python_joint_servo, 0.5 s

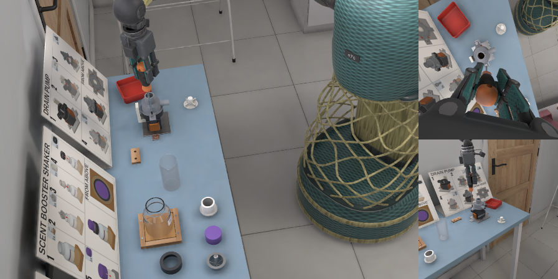R joints 143 21 23 77 -30 -79 0, 831 -279 261, -8 0 -100, -28 96 2, 31. Torso joints 487. Camera 1584 916 1433, -43 -53 -73, -73 68 -6
arm.servo_j([2.497, 0.373, 0.408, 1.346, -0.528, -1.383, 0.007])
arm.gripper.move(0.031)
torso.move(0.487)

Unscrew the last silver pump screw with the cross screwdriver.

arm.servo_j([2.497, 0.370, 0.401, 1.349, -0.520, -1.374, 0.033])
arm.gripper.move(0.000)
